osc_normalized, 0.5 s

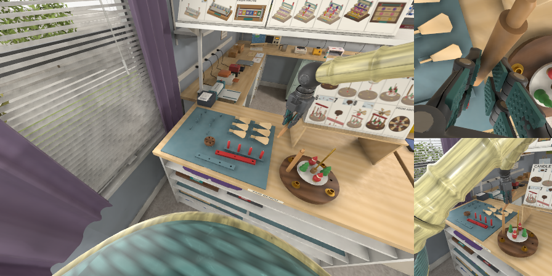R 774 -134 213, 11 -6 -99, -56 -83 -1, 17. Camera 125 30 660, 64 26 -72, 38 -93 0

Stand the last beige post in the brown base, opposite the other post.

[-0.186, -0.693, 0.155, -0.156, -0.321, 0.382, 0.86]
